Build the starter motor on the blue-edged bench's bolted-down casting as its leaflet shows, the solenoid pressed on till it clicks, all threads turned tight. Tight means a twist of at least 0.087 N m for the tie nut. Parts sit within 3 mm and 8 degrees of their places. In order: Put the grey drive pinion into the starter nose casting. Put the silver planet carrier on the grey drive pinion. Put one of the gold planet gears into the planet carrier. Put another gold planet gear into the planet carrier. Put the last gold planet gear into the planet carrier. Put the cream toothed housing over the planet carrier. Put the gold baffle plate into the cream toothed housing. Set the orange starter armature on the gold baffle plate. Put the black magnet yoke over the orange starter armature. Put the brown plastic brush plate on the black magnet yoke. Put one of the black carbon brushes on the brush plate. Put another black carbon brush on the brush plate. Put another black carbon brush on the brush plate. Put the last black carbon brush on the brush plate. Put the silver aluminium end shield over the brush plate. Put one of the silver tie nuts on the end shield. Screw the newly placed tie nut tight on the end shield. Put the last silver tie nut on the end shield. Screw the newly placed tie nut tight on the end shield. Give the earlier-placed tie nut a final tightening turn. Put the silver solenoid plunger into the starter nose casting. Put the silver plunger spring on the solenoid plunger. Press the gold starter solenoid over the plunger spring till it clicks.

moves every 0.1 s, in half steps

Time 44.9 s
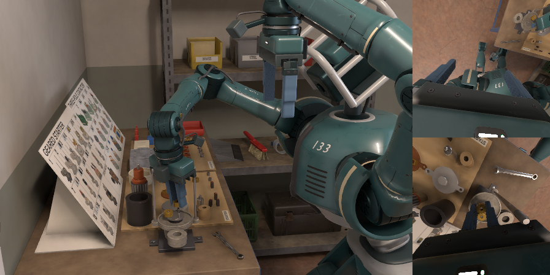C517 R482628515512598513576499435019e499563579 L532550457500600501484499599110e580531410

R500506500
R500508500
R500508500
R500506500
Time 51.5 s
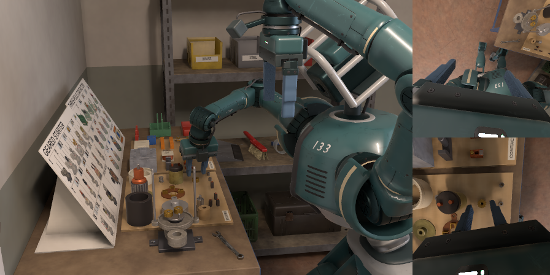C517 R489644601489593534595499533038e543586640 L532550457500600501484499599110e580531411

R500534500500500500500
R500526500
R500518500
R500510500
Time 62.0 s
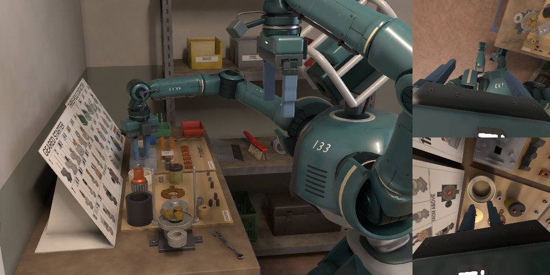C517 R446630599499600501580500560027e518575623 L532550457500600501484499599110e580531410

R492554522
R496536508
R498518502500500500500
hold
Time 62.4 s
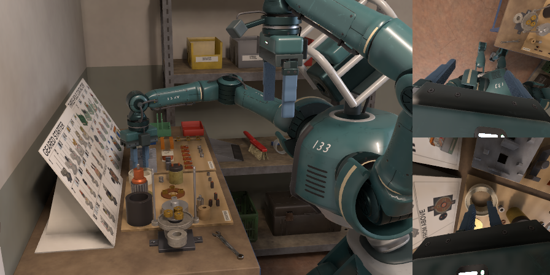C517 R445639602500600500580500560027e517579623 L532550457500600501484499599110e580531410

hold
R500500498
hold
hold
hold
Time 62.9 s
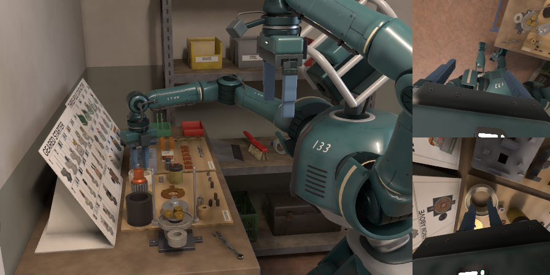C517 R445639602500600500580500560027e517579623 L532550457500600501484499599110e580531410

R500500500500500500540
R500500500500500500540
R500500500500500500540
R500500500500500500540
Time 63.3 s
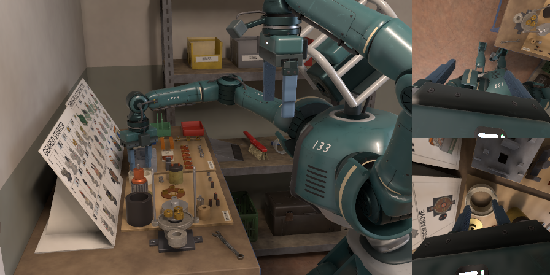C517 R445639602500600500580500560052e517579623 L532550457500600501484500599110e580531410

R500500500500500500540
R500500500500500500540
R500500500500500500533
hold
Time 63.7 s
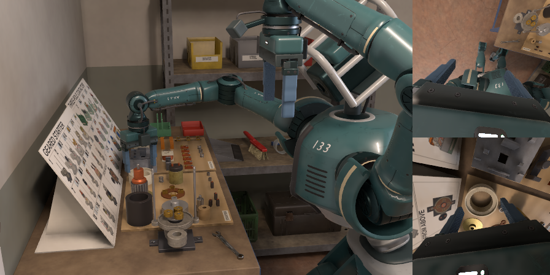C517 R445639602500600500580500560088e517579623 L532550457500600501484500599110e580531410

hold
hold
R500502500
R500512500
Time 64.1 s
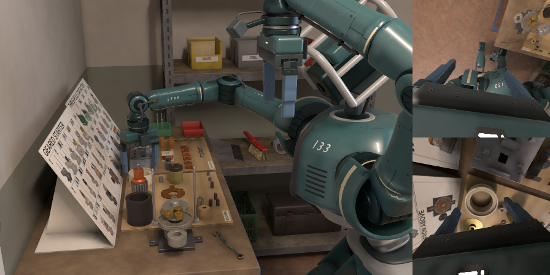C517 R445639602500600500580500560098e517579623 L532550457500600501484499599110e580531410

R500520500
R500526500
R500526500
R500522500
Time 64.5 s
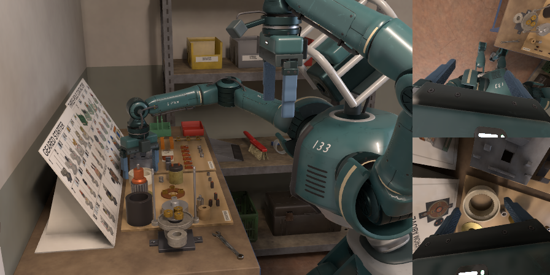C517 R445645602500600500580500560098e517581623 L532550457500600501484499599110e580531410

R500514500
R500506500
hold
hold
R500500500500500498474
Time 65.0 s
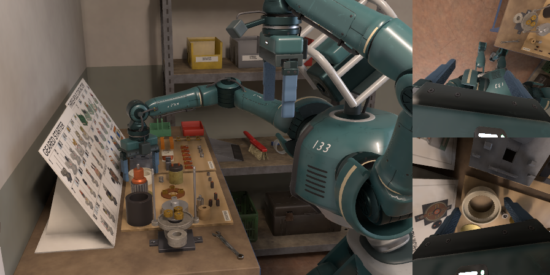C517 R445646602500600500580500560098e517581623 L532550457500600501484499599110e580531410

hold
hold
hold
hold
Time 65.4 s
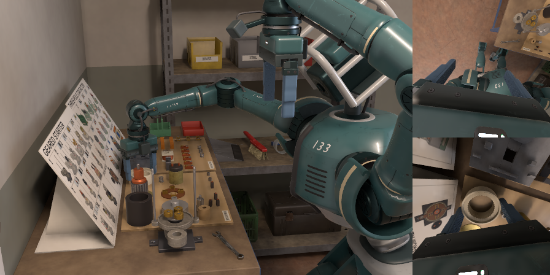C517 R445646602501600500580499560079e516581623 L532550457500600501484499599110e580531410

hold
R500500500500500500493
R500486500
R500468500500500500504
R504440490500498502500
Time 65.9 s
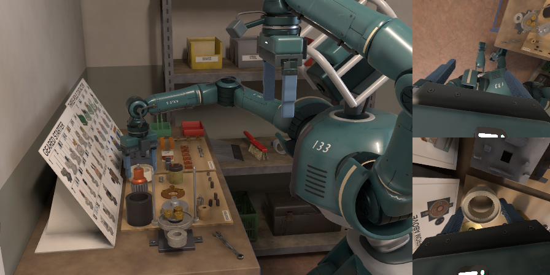C517 R445642602501600500580500560079e517580623 L532550457500600501484500599110e580531410

R510418476500494500500e508464496
R516408456500492500500
R521414440500492500500
R527426426500492500500
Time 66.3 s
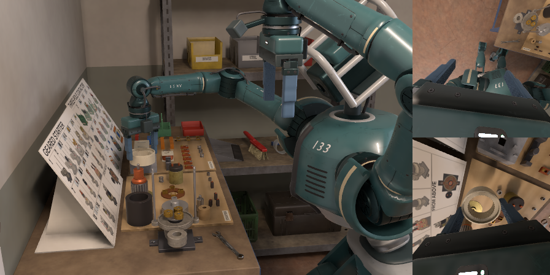C517 R449623592500600500576500565079e518573622 L532550457501600501484499599110e580531410

R531432418500492500500
R533440412500492498500
R533446408500492498500e490464472
R533450408500492500500e490462468
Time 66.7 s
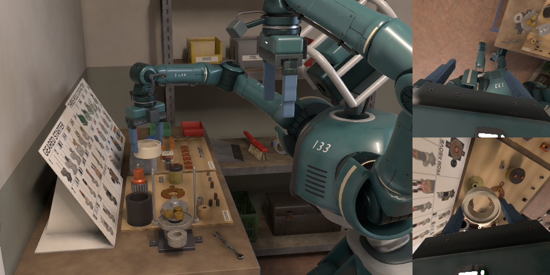C517 R456611573501600500572499569079e517567618 L532550457501600500485500599110e580531410

R533450408500492500500e490464466
R535450406498490500500e486468460
R533450406498490500500e486466456
R533450406500490500500e486466450
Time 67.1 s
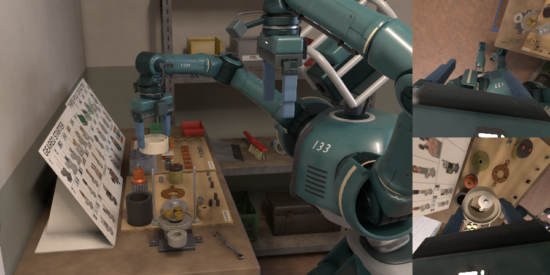C517 R464601553500600500567500574079e514559609 L532550457501600501484500599110e580531410

R533450406500492500500e486464446
R535452406500492500500e487464442
R535452408500492500500e491464438
R535454406498492500500e491468434
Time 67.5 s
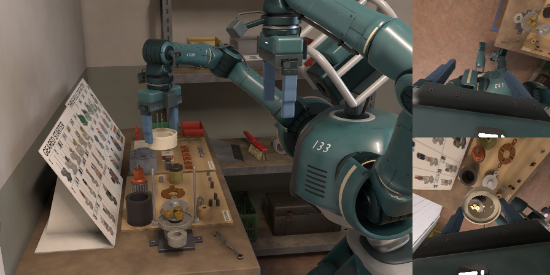C517 R471590533500600500563499578079e512551597 L532550457500600501484500599110e580531410

R535460404498492500500e491472430
R533484404500492500500e491480430
R533512408500492500500e489490436
R525548432500494500500e486506460
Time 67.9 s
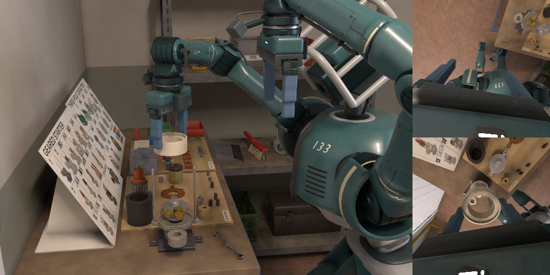C517 R479589513500600500558499581079e510547582 L532550456500600501484499599110e580531411

R512576466498496500500e482520490
R502586490
R500578500
R500572500500498500500
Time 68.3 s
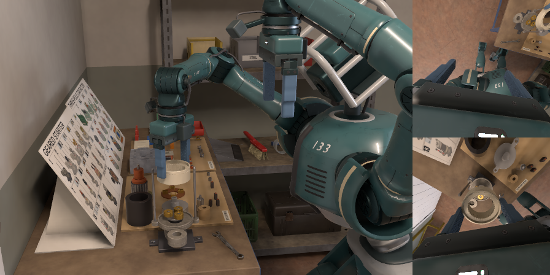C517 R480606511500600500557500582079e506552582 L532550457500600501484499599110e580531411

R500570500
R500568502
R500564502e488520502
R500552500e492514500
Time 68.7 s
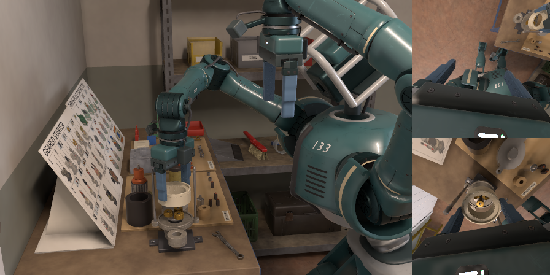C517 R480620511501600500557500582079e503557583 L532550457500600501484500599110e580531410

R500536498e494510498
R500518500
hold
R500500500
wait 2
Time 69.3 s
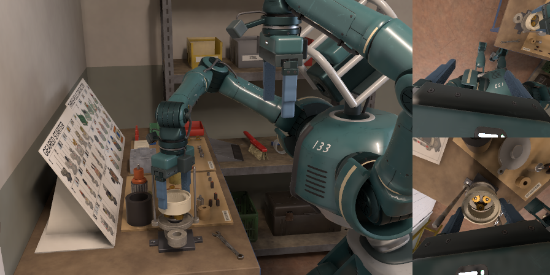C517 R480624511500600500557500582079e502559582 L532550457500600501484499599110e580531410

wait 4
R500500500
R500502500
R500506500
R502508500
R502508500
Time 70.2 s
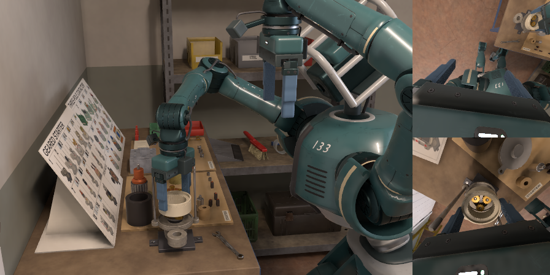C517 R480625511500600500557500582079e502559582 L532550457500600501484499599110e580531410

R500506500
R498506500
R498506500
R500506500
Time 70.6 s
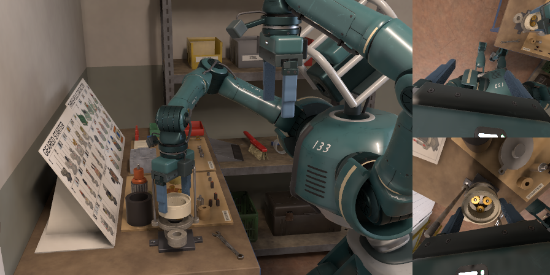C517 R480627511500600500557500582079e502560582 L532550457500600501484499599110e580531410

R500508500
R500510500
R500510500
R502510500
